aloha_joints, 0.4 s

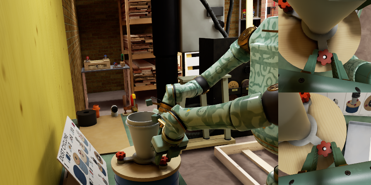R joints 39 34 -52 103 57 -85 57, 514 -150 987, 50 19 -85, 34 -94 -1, 32. L joints 76 23 -98 78 104 -50 -13, 515 11 986, 12 -51 -85, -97 -23 -1, 32. Torso joints 463. Base. Camera 708 828 1436, -15 -96 -24, -98 16 -6
[1.323, 0.397, -1.710, 1.362, 1.824, -0.880, -0.230, 0.29, 0.676, 0.591, -0.904, 1.803, 0.997, -1.487, 0.996, 0.29, 0.463, 0.000, 0.000, 0.000]

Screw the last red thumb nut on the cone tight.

[1.327, 0.399, -1.713, 1.369, 1.818, -0.880, -0.221, 0.23, 0.722, 0.656, -0.922, 1.740, 1.201, -1.322, 0.540, 0.42, 0.463, 0.000, 0.000, 0.000]
